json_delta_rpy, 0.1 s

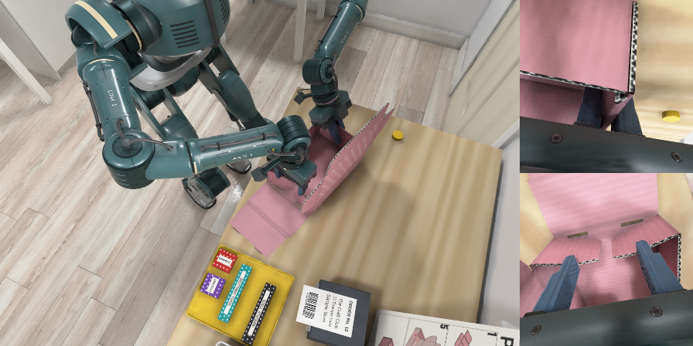R 496 -109 82, 1 1 -100, -100 2 -1, 62. L 496 105 38, 50 -2 -86, 4 100 -1, 10. Base. Camera 723 -426 865, -34 32 -88, 74 67 -4

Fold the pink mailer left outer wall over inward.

{"right": {"grip": 0.57}, "left": {"position": {"x": 0.0, "y": 0.4, "z": -5.2}, "grip": 0.07}}
